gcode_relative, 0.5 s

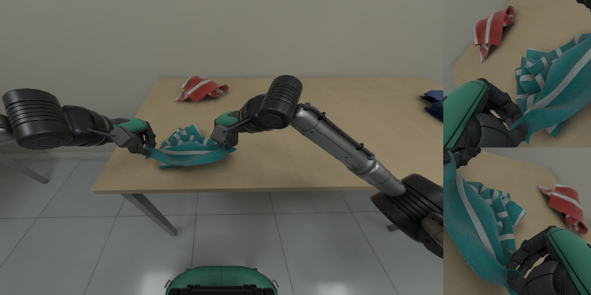R 474 -14 879, 3 1 -100, 81 59 3, 1, tips 16 44 122, 23 59 125, 4 60 126, -13 53 122, -27 55 109. L 455 208 879, 4 0 -100, -97 25 -4, 0, tips 18 -45 121, 19 -61 126, 4 -58 125, -12 -54 122, -27 -56 109. Base. Head 0 35. Camera 189 0 1196, 66 0 -75, 0 -100 0

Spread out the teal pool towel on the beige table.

T1 G91 G1 X18.9 Y-6.4 Z57.3 A-0.2 B-2.9 C-2.5 S0.0
T1 M100 (thumb) 0.9 1.3 -0.6
T1 M100 (ring) 0.0 -0.9 0.0
T2 G91 G1 X24.0 Y-5.7 Z58.0 A0.3 B-2.9 C-1.6 S0.0
T2 M100 (ring) 0.0 1.5 0.0
